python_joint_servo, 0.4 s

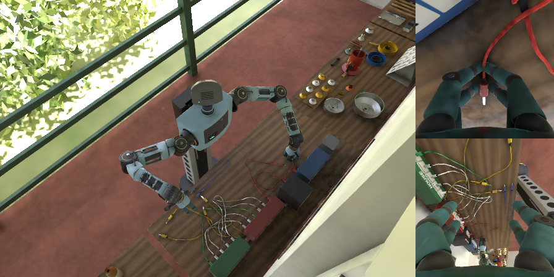R joints 69 117 -55 123 121 -93 -158, 291 -408 1137, 5 25 -97, -98 17 0, 88, tips 19 -52 131, 19 52 131, -19 52 131, -19 -52 131. L joints 55 62 -82 89 73 -64 91, 463 348 816, 5 -2 -100, -47 -88 0, 0, tips 19 3 132, 19 -8 133, -19 -14 130, -19 11 131. Torso joints 758. Base. Camera 780 -662 2594, -40 35 -85, 71 70 -5
right.servo_j([1.210, 2.040, -0.962, 2.149, 2.108, -1.619, -2.763])
right.gripper.move(0.088)
right.move_thumb(0.019, -0.052, 0.131)
right.move_index(0.019, 0.052, 0.131)
right.move_middle(-0.019, 0.052, 0.131)
right.move_ring(-0.019, -0.052, 0.131)
left.servo_j([0.965, 1.087, -1.437, 1.561, 1.279, -1.111, 1.594])
left.gripper.move(0.000)
left.move_thumb(0.019, 0.003, 0.132)
left.move_index(0.019, -0.008, 0.133)
left.move_middle(-0.019, -0.014, 0.130)
left.move_ring(-0.019, 0.011, 0.131)
torso.move(0.758)
base.move(0.000, 0.000, 0.000)

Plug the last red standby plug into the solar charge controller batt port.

right.servo_j([1.211, 2.042, -0.962, 2.150, 2.109, -1.619, -2.764])
right.move_thumb(0.019, -0.053, 0.131)
right.move_index(0.019, 0.052, 0.132)
right.move_middle(-0.019, 0.053, 0.131)
left.servo_j([0.979, 1.114, -1.427, 1.603, 1.287, -1.138, 1.602])
left.move_thumb(0.019, -0.020, 0.118)
left.move_index(0.019, 0.026, 0.109)
left.move_middle(-0.019, 0.016, 0.114)
left.move_ring(-0.019, -0.018, 0.113)
